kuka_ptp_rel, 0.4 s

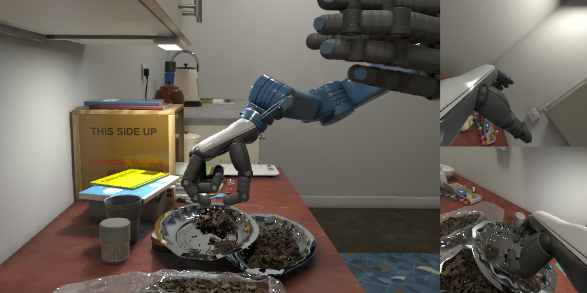R joints 57 18 -69 88 34 -61 63, 811 111 91, 0 30 -96, 98 17 6, 10, tips 25 44 155, 25 90 156, 9 62 106, -14 57 94, -30 56 85. L joints 2 17 8 137 -24 -56 115, 685 440 410, 99 -14 2, -14 -99 -10, 136, tips 21 15 175, 30 -148 177, 6 -149 178, -18 -150 173, -40 -147 146. Torso joints 333. Camera 808 941 352, 0 -99 -16, -100 0 1

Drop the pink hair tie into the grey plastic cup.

R: PTP_REL {A1 -1.40, A2 -1.37, A3 -1.27, A4 -3.88, A5 -1.52, A6 3.56, A7 -0.15}
R: GRIP(10.6)
L: PTP_REL {A1 -0.07, A2 -0.03, A3 0.00, A4 0.01, A5 -0.05, A6 0.06, A7 0.03}
